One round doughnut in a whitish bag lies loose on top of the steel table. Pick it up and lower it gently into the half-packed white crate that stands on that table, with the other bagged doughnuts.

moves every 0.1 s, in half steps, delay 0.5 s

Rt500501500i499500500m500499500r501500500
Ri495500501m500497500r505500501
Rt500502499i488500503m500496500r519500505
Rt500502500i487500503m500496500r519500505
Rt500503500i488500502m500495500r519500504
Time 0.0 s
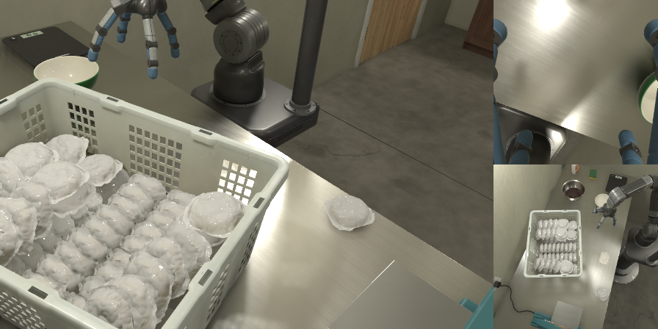C539 R453605469487599493449500586150t500414647i585500647m500585647r415500647e457563563

Rt500505500i490500501m500494500r519500502
Rt500505500i492500500m500493500r519500501
Rt500506501i492500500m500493500r519500500
Rt500508501i493500500m500493500r519500499
Rt500509500i493500499m500493500r519500498
Rt500510500i494500499m500493500r519500497
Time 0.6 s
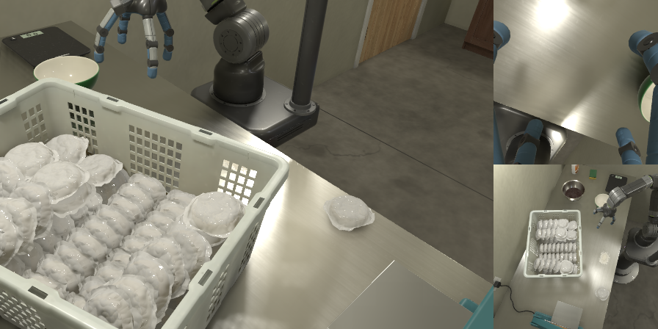C539 R453605469487599493449500586143t500419647i570500650m500578647r438500652e457563563

Rt500507499i494500498r518500495
Ri494500498r518500494
Ri494500498r517500493
Rr517500493
R503502496r516500491
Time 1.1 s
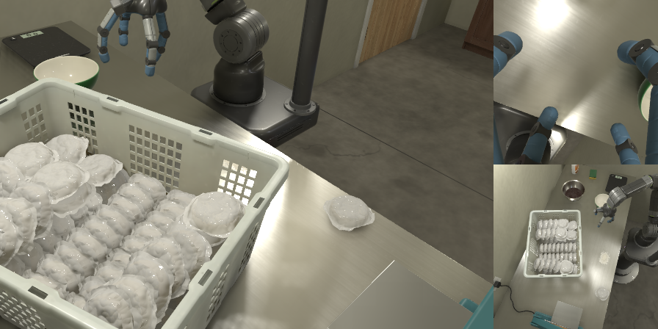C539 R453605469487599493449500586120t500431647i559500649m500567647r466500651e457563563

R514506484498496501500r515500491
R529510464496492502500r515500490
R551518442493486504500r514500489
R566524424489482506500r513500488
R582530411486476507500r512500488
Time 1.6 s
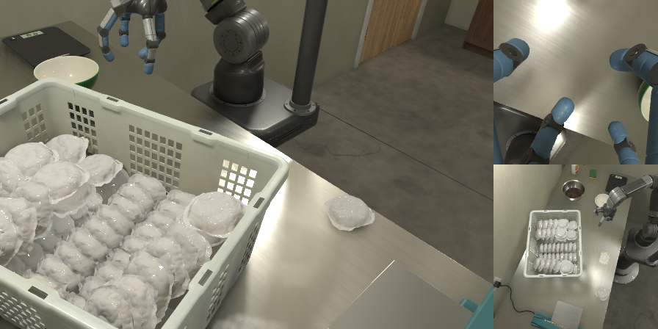C539 R453605469487599493449500586114t500435646i552500647m500565647r491500641e457563563

R590532405484472508500r511500487e515482438
R599534405482468509500r510500487e519480438
R601536408481466510500r507500489
R604536414479466511500r504500491
R606534417478464509500r502500493
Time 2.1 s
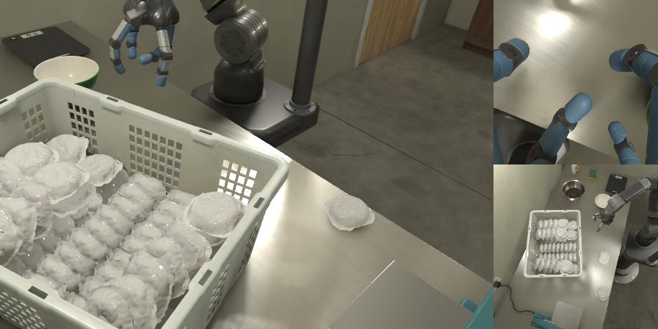C539 R462609457485598487441502581114t500435646i551500647m500565647r512500625e457561555

R608534422478464509500r501500494
R611534428478462509500r500500494e531484447
R614536433479462511500r500500494e539482450
R614536438479462511500r500500494e545482452
R617536443479462511500r499500494e548482450
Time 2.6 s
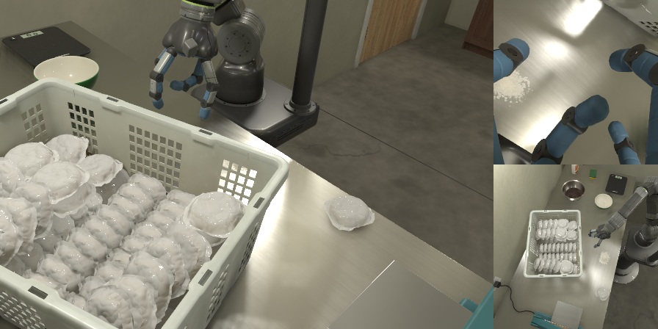C539 R482616438483594471424506565114t500435646i551500647m500565647r522500609e461557543

R620536448479462511500r499500495e554482451
R624536453479462511500r499500495
R627538458481464510500r499500496
R630538463480464508500
R633540468480466508500
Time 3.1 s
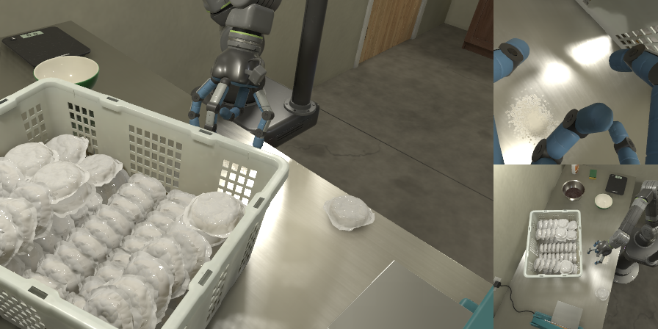C539 R505623424486588454409507542114t500435646i551500647m500565647r522500600e469554532

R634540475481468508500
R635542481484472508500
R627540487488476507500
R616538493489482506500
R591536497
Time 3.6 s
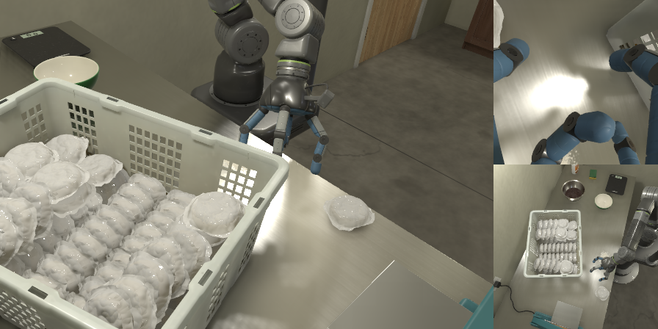C539 R530630415493579440402504517113t500435646i551500647m500565647r521500594e482551522

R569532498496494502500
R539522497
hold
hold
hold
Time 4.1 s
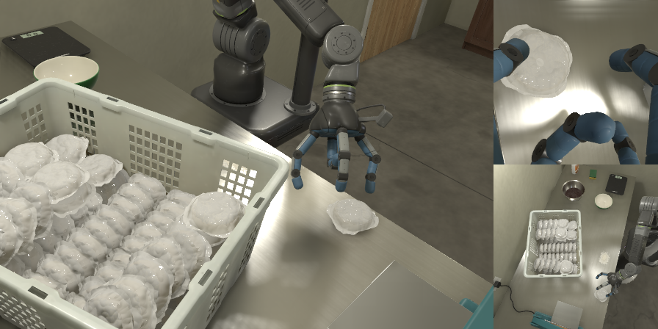C539 R555638412499574432400500502114t500435646i551500647m500565647r521500594e493553509

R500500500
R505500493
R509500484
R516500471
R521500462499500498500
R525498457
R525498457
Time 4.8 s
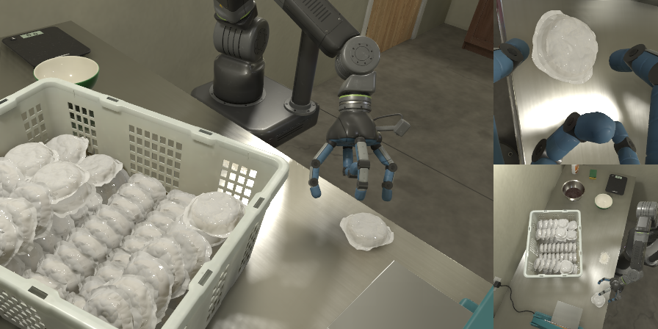C539 R560640411499573432400500501114t500435646i551500647m500565647r521500594e495555504

R521500462
R516502471
R509502482
hold
hold
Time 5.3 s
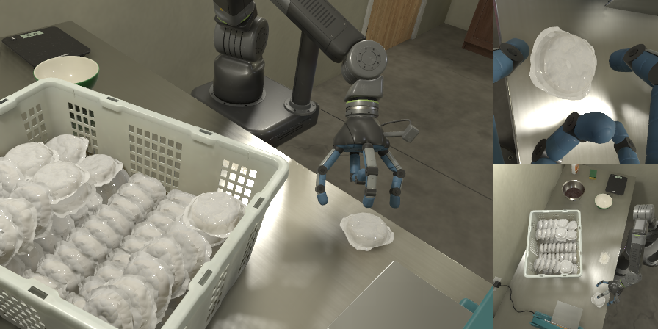C539 R563640405500573432400500501114t500435646i551500647m500565647r521500594e496560498

hold
R502500499
R501504497
R502508495501500502500
R501512493
